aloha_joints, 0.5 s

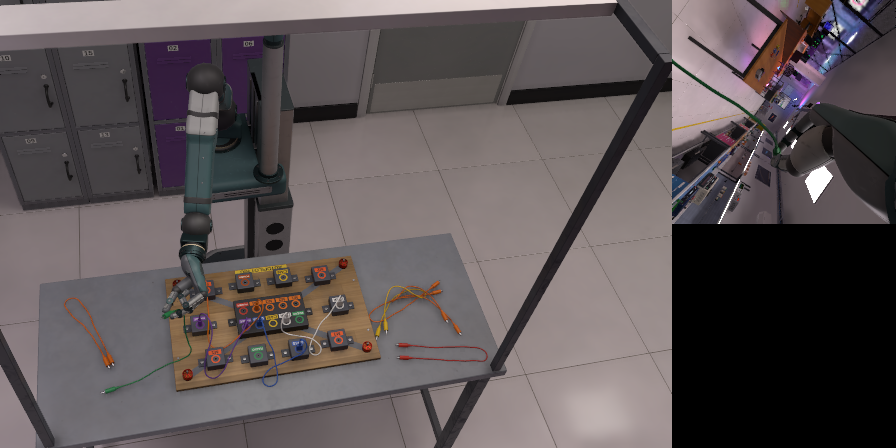R joints -75 30 107 -40 -83, 274 670 369, 78 60 -15, -61 79 3, 0, tips 13 35 124, 16 57 125, 6 45 63. Torso joints 744. Base. Camera 276 1621 1846, -24 -59 -77, -96 25 10
[-1.306, 0.518, 1.860, -0.704, -1.454, 0.00, 0.013, 0.035, 0.124, 0.016, 0.057, 0.125, 0.006, 0.045, 0.063, 0.744, 0.000, 0.000, 0.000]

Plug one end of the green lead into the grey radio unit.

[-1.343, 0.452, 1.835, -0.340, -1.179, 0.00, 0.014, 0.041, 0.123, 0.017, 0.052, 0.124, 0.006, 0.045, 0.063, 0.744, 0.000, 0.000, 0.000]
